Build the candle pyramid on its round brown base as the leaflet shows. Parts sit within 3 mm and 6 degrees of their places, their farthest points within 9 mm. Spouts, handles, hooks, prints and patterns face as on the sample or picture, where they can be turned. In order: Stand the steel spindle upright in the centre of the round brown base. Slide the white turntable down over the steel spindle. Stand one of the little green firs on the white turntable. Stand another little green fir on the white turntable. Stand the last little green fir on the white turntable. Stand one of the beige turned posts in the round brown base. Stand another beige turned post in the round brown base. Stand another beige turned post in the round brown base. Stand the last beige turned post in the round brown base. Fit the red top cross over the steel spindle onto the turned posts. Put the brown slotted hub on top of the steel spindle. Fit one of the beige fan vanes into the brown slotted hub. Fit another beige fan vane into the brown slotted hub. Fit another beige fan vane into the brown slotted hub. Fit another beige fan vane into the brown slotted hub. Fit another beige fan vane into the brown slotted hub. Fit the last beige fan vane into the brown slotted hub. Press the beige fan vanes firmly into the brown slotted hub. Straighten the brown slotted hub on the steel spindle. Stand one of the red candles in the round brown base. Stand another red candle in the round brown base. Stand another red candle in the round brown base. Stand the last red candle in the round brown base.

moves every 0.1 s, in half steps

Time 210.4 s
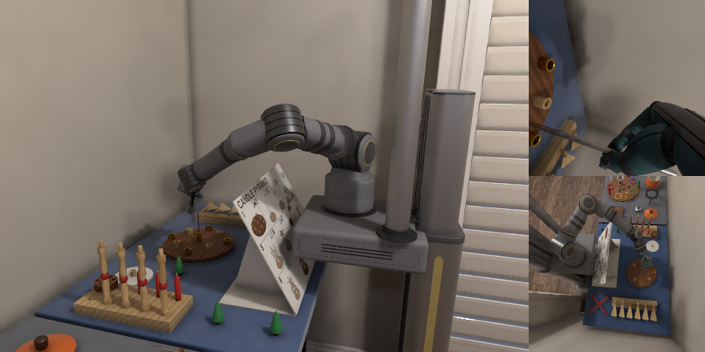C514 R447587541540558571417490555000t512533605i514541605m505537557e509523458

hold
Rt501505499i500497499
Rt501500500i500501500
Rt500499500
R499500503t500499500i500502501
Rt500498500
Rt500498499i499504501
Rt501494499i499510501m500500502
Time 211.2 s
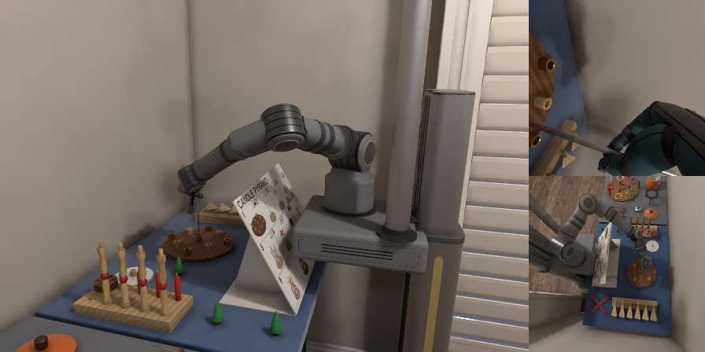C514 R447587542540558571417490555000t512529605i514542605m505537557e509523458

Rt501489499i498515500m500499503
Rt500487500i498520501m500499504
Rt500492500m500500503
Ri500507499
Ri500501499m500500501
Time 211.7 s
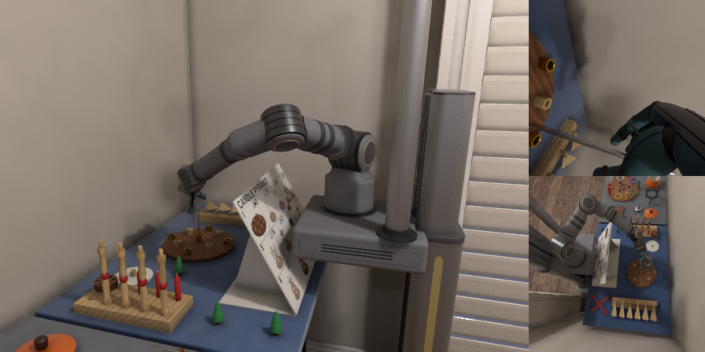C514 R447587542540558571417490555019t512518605i513561606m505537562e509523458

hold
Rm500500501
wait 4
R492488488
R484476472
R478466460500498500500
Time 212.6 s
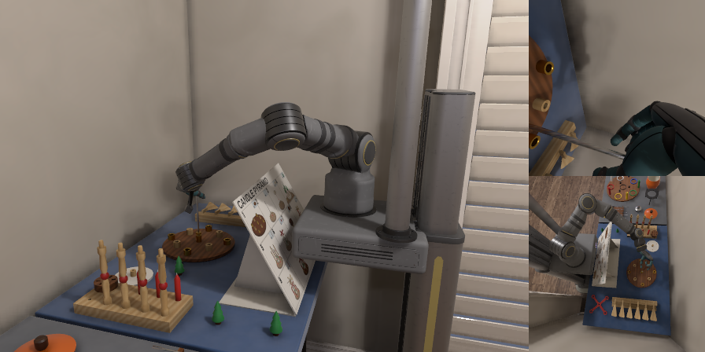C514 R446586539540558571417490555019t512517605i513561606m505537562e509522458

R471464454497492499500
R453466445491478501500
R434470434484462501500
R422476427477448499500
R418482430473442496500
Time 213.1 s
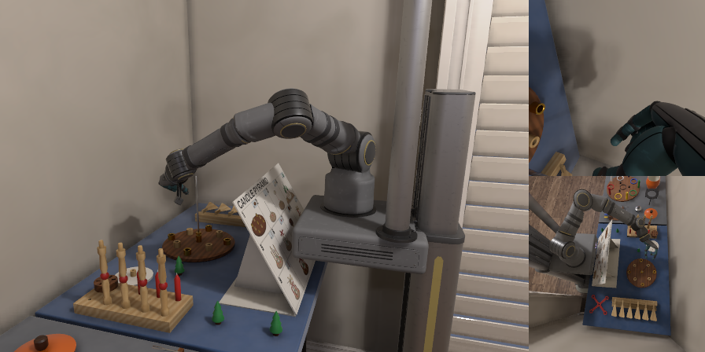C514 R433579526525564573407494537019t512517605i513561606m505537562e513514459

R422488432471438493500
R429492435472436490500
R440500432477436487500
R447510429481434486500
R459528429485432488500
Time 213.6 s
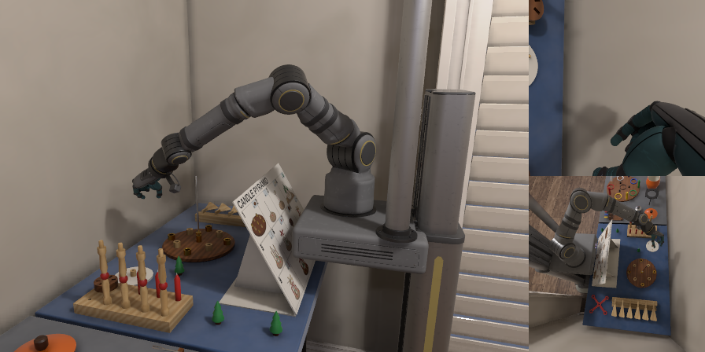C514 R417579509497576564401506489019t512518605i513561606m505537562e512502472

R469544429488432489500
R485564431491430494500
R493584432494432499500
R504610435496444508500
R513628441497460514500
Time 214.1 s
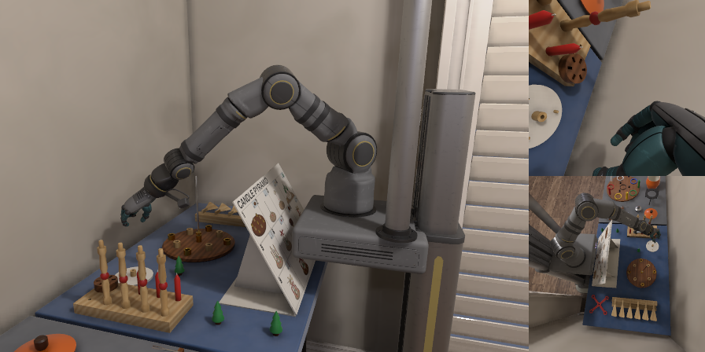C514 R412594493469580551420507441019t512518605i513561606m505537562e506504481

R517628450500476514500
R515614465502486513500
R508586483
R504558495499496506500
R501530502
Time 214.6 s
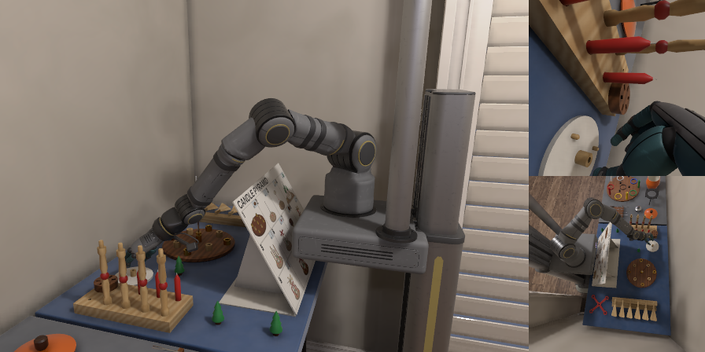C514 R414617485457577547427500432019t512518605i513561606m505537562e503522467

hold
R501502502
hold
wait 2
R490514510
R481526518502502499500
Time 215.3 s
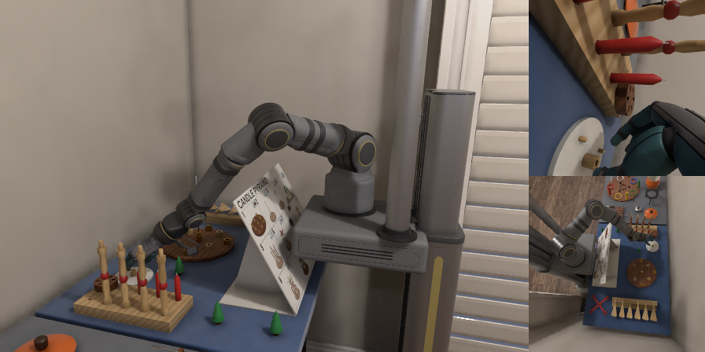C514 R413619485456577546427500431019t512518605i513561606m505537562e502524467

R479534522
R485528520
R492516513
hold
R499500503
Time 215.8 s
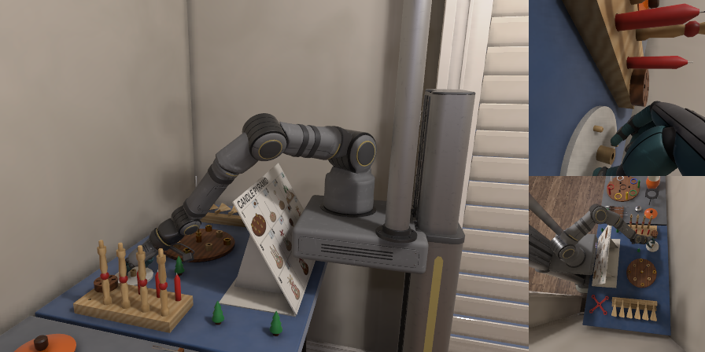C514 R410625488457577547427501432019t512518605i513561606m505537562e499530469

hold
hold
Rt500506500i500494500
hold
Rt500506500i500494500
Rt500505500i500494500
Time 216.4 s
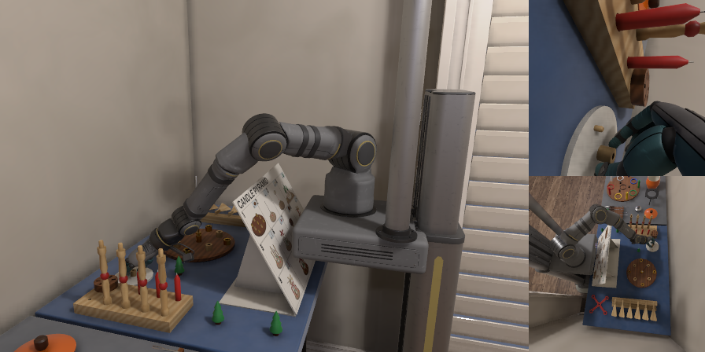C514 R410625488457577547427501432010t512523605i513555606m505537562e499530469

Rt500505500i500494500
Rt500505500i500494500
Rt500506500i501493500
Rt501504499i501495499
Rt501508497i502491496m500500498
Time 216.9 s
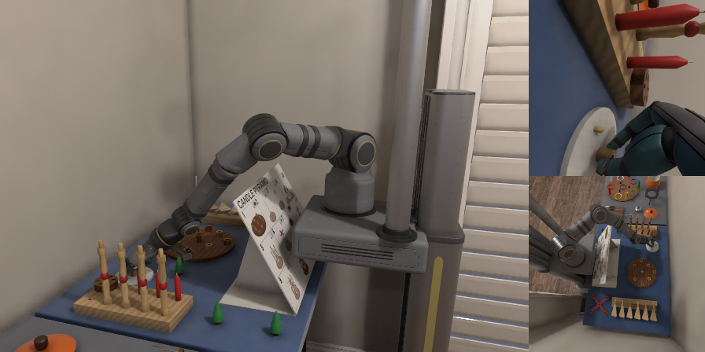C514 R410625488457577547427501432005t513526605i513550606m505537562e499530469

Rt501513495i502487494m500500497
hold
Rt501514496m500500497
Rm500500497
Ri502487496
hold
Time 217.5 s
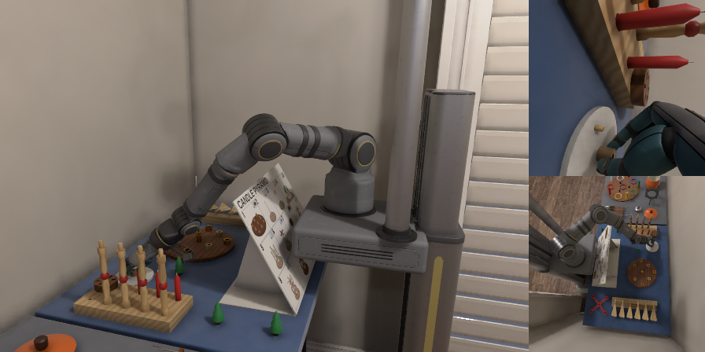C514 R410625488457577547427501432003t513528605i513550606m506537557e499530469

Rm500500497
hold
hold
R498498501m500500498
hold
hold
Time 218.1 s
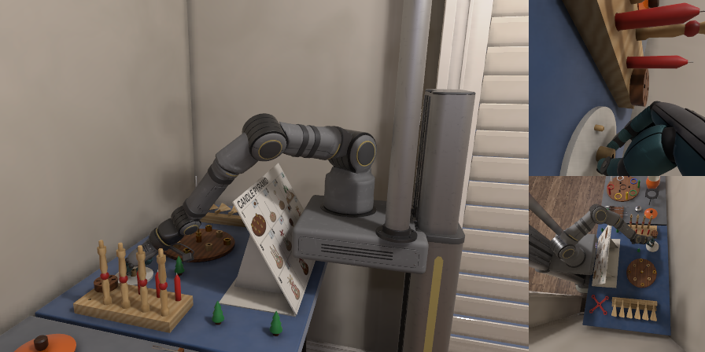C514 R410625488457577547427501432003t513528605i513550606m506537554e499530469

hold
R503474505
R508446509
R521414524498498501500
R535394541
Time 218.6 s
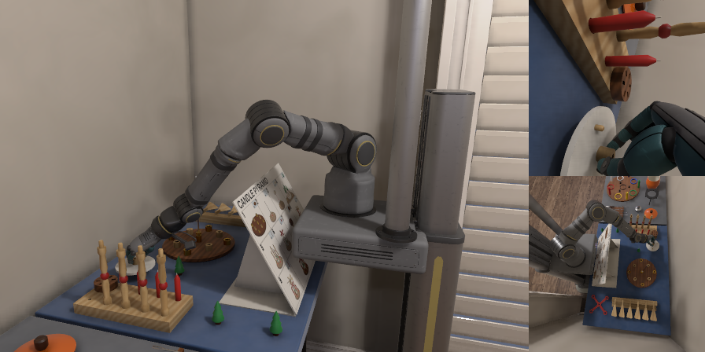C514 R412615491456577547427500432003t513528605i513550606m506537554e501522470

R547380555499496503500
R553376563499494503500
R556376568499492503500
R555376571498492501500e569396569
R556378576498492501500e578406573
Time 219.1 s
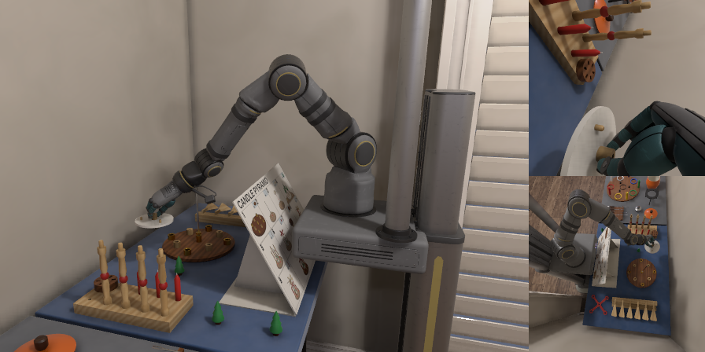C514 R424587505452576544431498428003t513528605i513550606m506537554e512497482

R555380578499494498500e587418574
R553386582501496497500
R549390587
R548400596503498498500
R543414603
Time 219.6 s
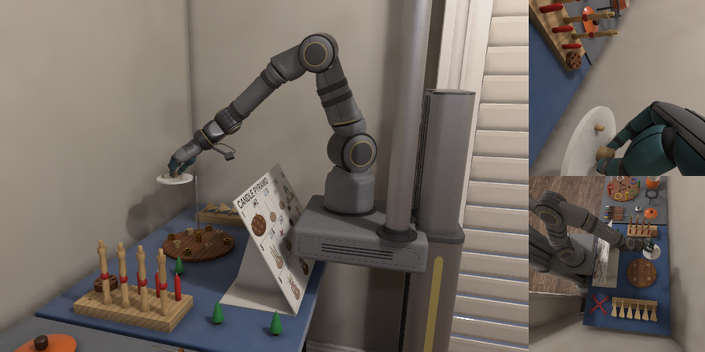C514 R436562524451576543433499426003t513528605i513550606m506537554e532482497

R535448605502498496500
R523482595
R511512570
R504522541
R501520519
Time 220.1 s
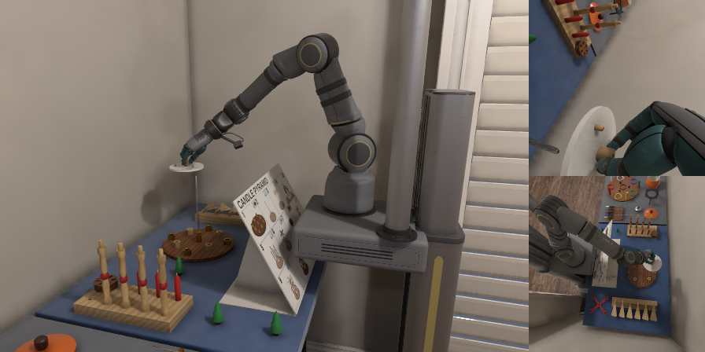C514 R440560540452577543434501425003t513528605i513550606m506537554e532482501

hold
hold
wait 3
R517510503498494501500
R531520506497490502500
R536526507497488502500
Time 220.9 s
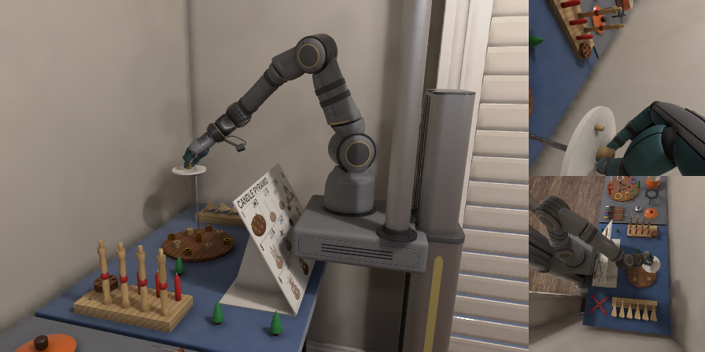C514 R442563541450576541436500423003t513528605i513550606m506537554e531482502

R531526506497490502500
R518522502
R508518502
R501512502
hold
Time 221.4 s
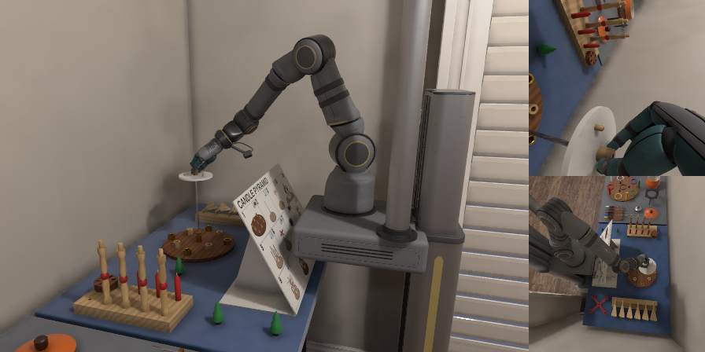C514 R446567541448576538439498420003t513528605i513550606m506537554e530483503

hold
hold
R501512497
R500526493
R502540489
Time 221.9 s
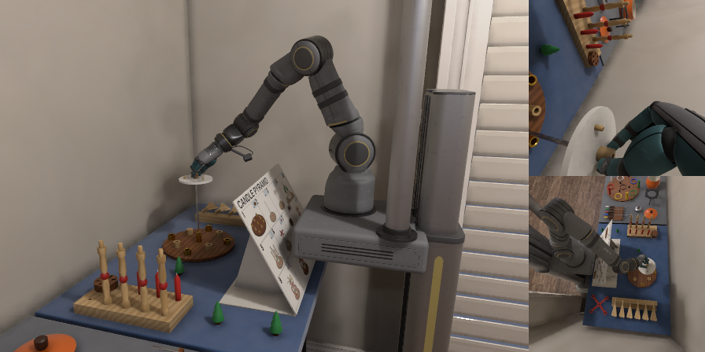C514 R446571540448577538439498420003t513528605i513550606m506537554e528483503

R504548488
R503560493e458522495
R502572496
R500580500
R501582502
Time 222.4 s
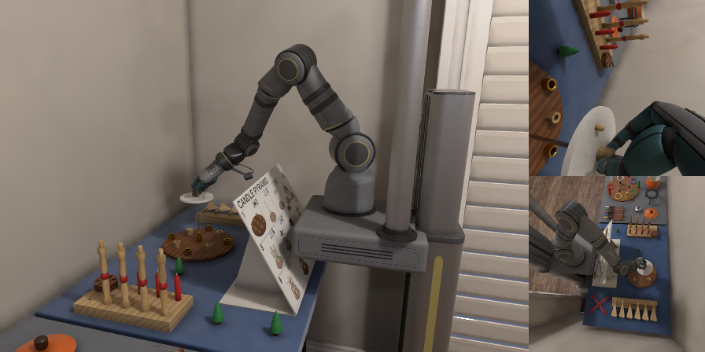C514 R447586539448577538439498420003t513528605i513550606m506537554e519489503

R501584502
R500584500
R500584500
R500580500
R501570502
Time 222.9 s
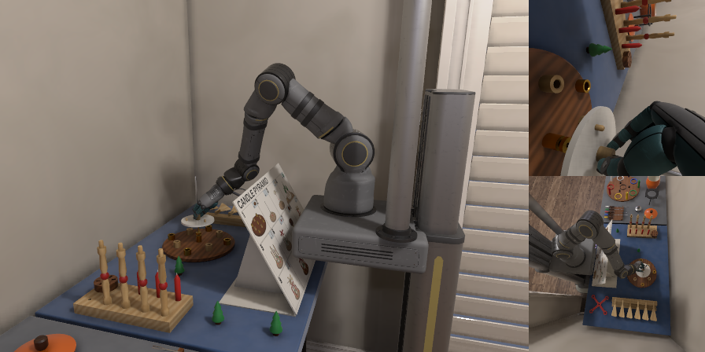C514 R447605539448577538439498420003t513528605i513550606m506537554e506501506

R500558500
R501542502
R500528500
R500514500
hold
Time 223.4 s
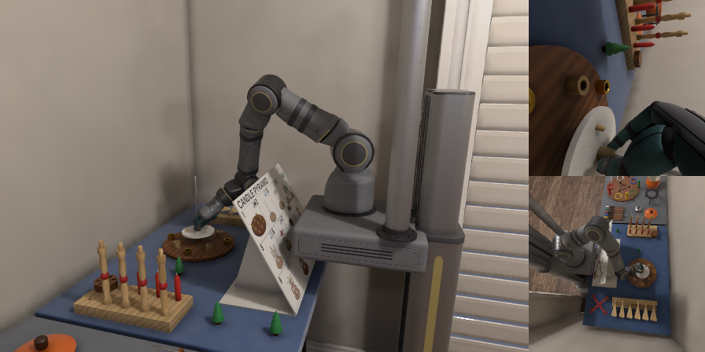C514 R446613539448576538439498420003t512528605i513550606m506537554e501508508

hold
hold
hold
Rt501506498i501493498
R498500501t501500500i500499500
Rt500499500i500501500
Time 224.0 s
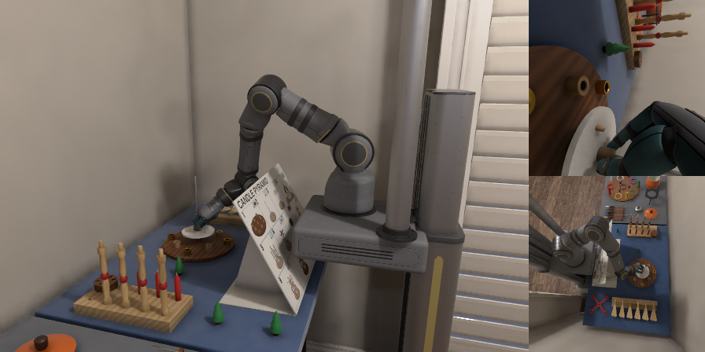C514 R446613539448577538439498420005t513526605i513551606m506537554e501508508

Rt500499500i500502500
Rt500498500i500502500
Rt500497500i500503500
R500498500t500492499i499508499m500499502
Rt500494499m500498504
Rt500496500m500500506
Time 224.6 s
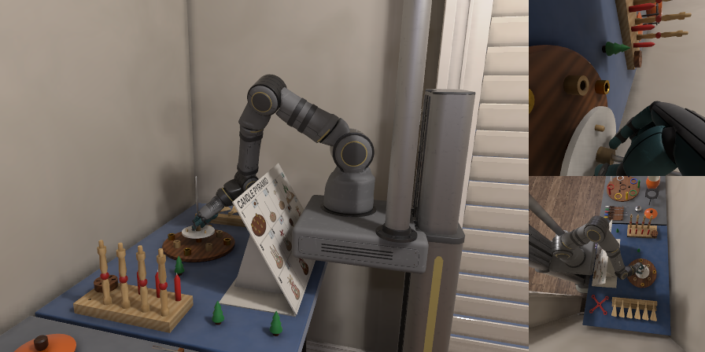C514 R446613539448577538439498420014t512520604i512558605m506536555e501508508

Ri500502500m500500505
Rm500501505
hold
R503494498
R510484493
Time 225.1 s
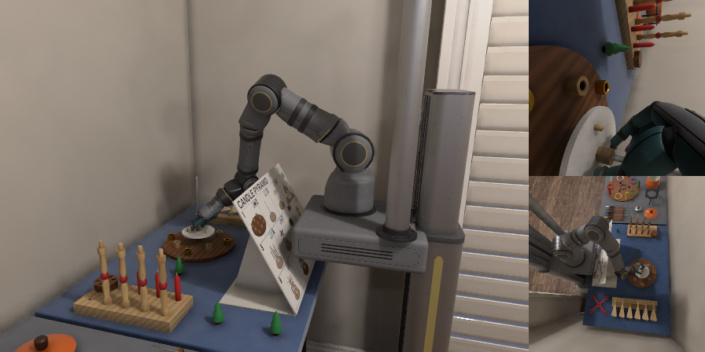C514 R446612539448577538439498420017t512519605i512560605m506536562e501508508

R515478490
R514478488e510482486
R509486492
hold
hold
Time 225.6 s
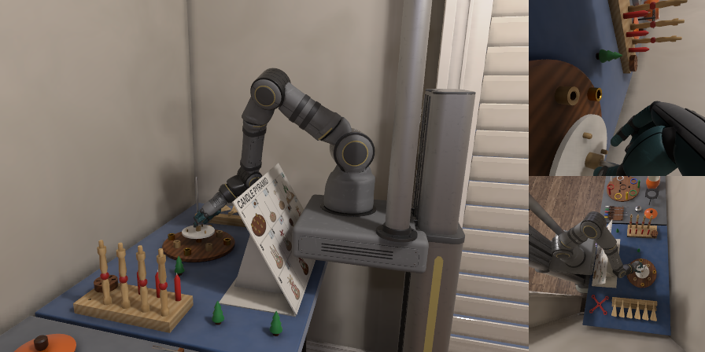C514 R449609536448577538439498420017t512519605i512560605m506536562e503504505

hold
Ri500501500m499500501
Rt500493501i501508502m499501510
Rt500483501i501518501m498510528
Rt501475499i504524499m498535539
Rt501477498i507521498m500546533
